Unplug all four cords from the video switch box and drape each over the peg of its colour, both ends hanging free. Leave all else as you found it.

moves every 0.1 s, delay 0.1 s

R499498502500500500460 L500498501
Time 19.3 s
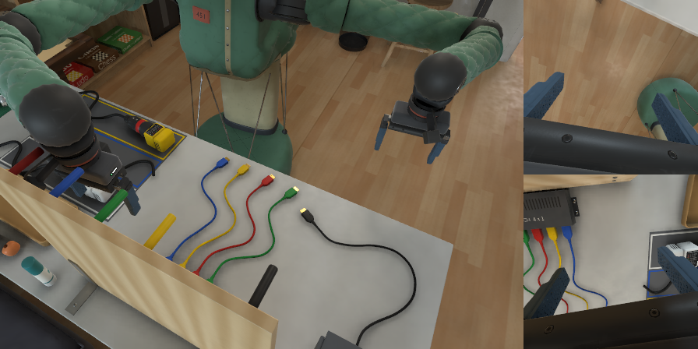C552 R428640345500600500406500534110e353613444 L583656392500600500406500534110e654639489

R503501504498501501460
R508505508496502501460
R516513508494503502460 L499498502
R523523503492504504460
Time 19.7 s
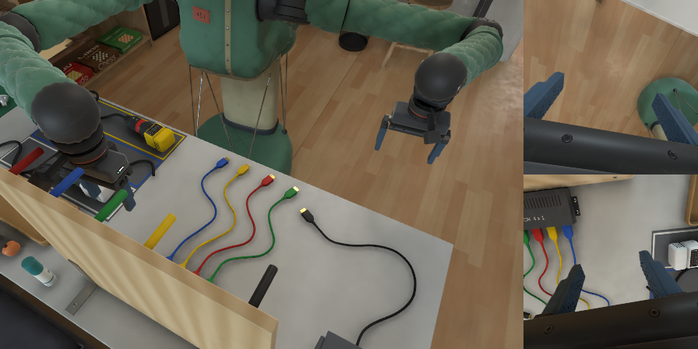C552 R430642347499600496407500536059e352613444 L583656392500600500406500534110e654639489

R528532494491505504478
R528536485491505504500
R526535480492504503500
R523531480493503503500
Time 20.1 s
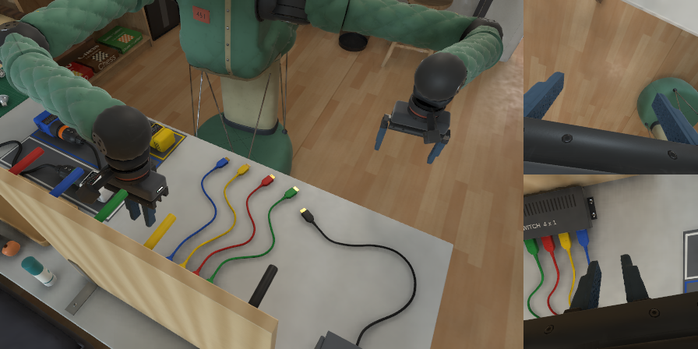C552 R442656343492598484409499542026e357618442 L583656392500600500406500534110e654639489

R519526485494503502500
R513516490496502501500
R506508495497501501500
R503502499 L499498501
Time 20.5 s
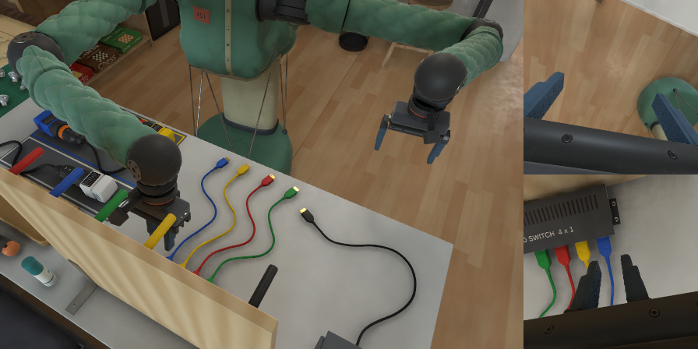C552 R450667337488597478411500545026e365622438 L583656392500600500406500534110e654639489

hold
hold
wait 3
R498497502
hold
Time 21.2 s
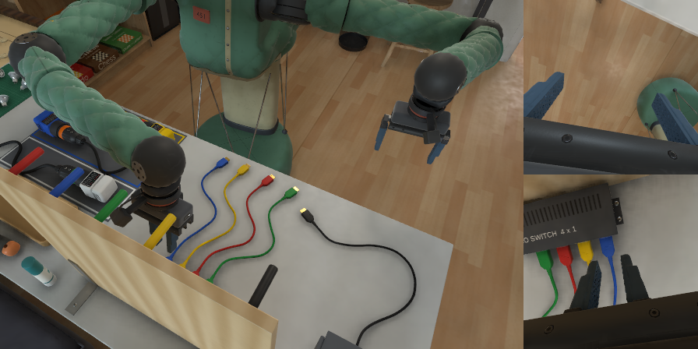C552 R450667336488597477411500546026e366622438 L583656392500600500406500534110e654639489

R499497502
hold
hold
R499504499
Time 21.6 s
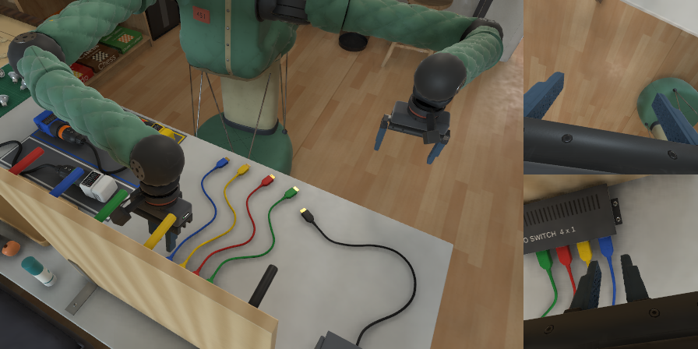C552 R450667337488597477411500546026e365622438 L583656392500600500406500534110e654638489

R499511496
R499518494
R499521493
R498519495
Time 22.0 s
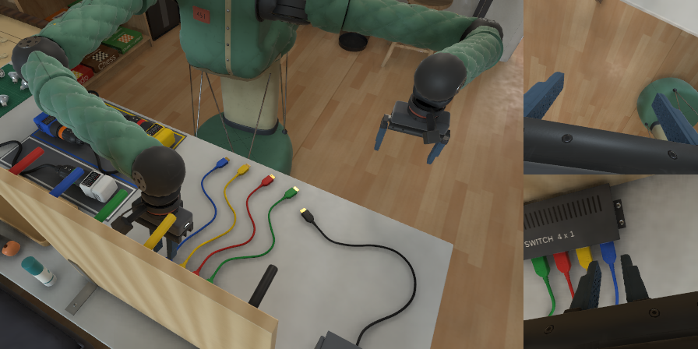C552 R450673334488597477411500546026e367625437 L583656392500600500406500534110e654638489

R497515496500501500500
R498510498
R499508499
R499504500
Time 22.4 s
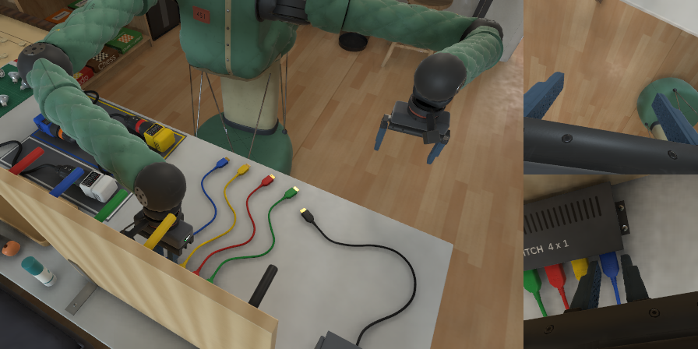C552 R449680332488597477411500547026e368628437 L583656392500600500406500534110e654638489

hold
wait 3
R500498501500500500474
hold
hold
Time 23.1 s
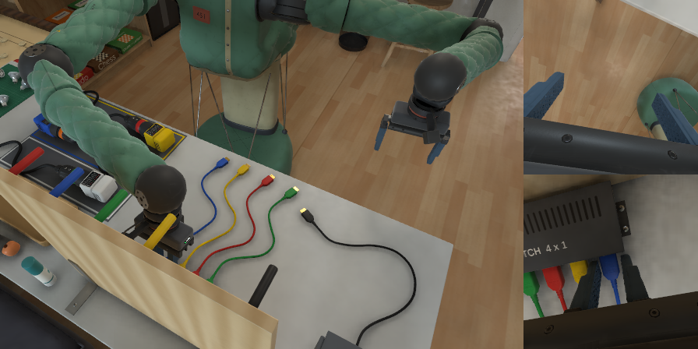C552 R449681332488597477411500546026e368629437 L583656392500600500406500534110e654638489

hold
R499499502
R502499506
R504499511
